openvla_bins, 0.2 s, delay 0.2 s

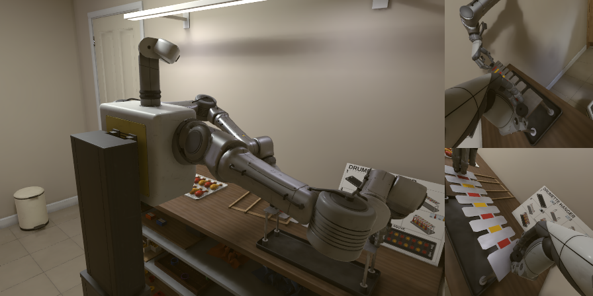R 484 290 912, -3 96 26, 24 -25 94, 20, tips 16 33 133, 25 70 135, 7 68 135, -11 44 67. L 204 216 1148, -3 96 29, -57 -25 78, 34, tips 14 -25 134, 26 -76 136, 7 -76 135, -11 -44 71. Base. Camera 691, 2 -96 -27

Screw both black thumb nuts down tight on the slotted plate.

127 127 128 126 201 147 13 127 129 128 129 129 128 128 128 128 128 128 126 128 128 127 130 58 107 84 128 128 128 128 128 128 128 128 128 128 128 128 128 128 128
